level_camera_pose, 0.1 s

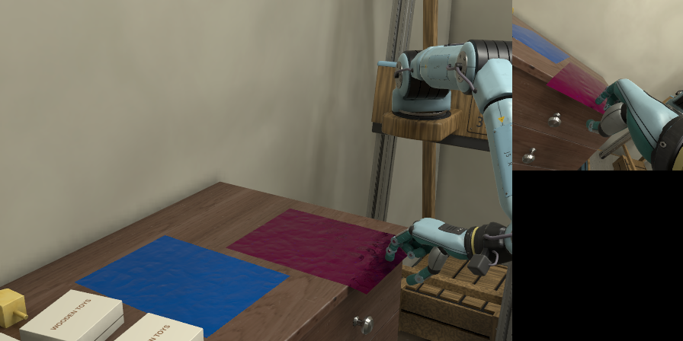R 252 566 1053, -46 82 35, -61 -58 54, 23, tips 15 20 124, 15 73 125, 6 44 74, -10 40 66, -21 39 60. Camera 1389, -1 34 94, 100 2 0
R563642513454582535439442554023t500500500i500500500m500500500r500500500l500500500

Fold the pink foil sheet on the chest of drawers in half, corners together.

R561642515454582535439442554023l501500500
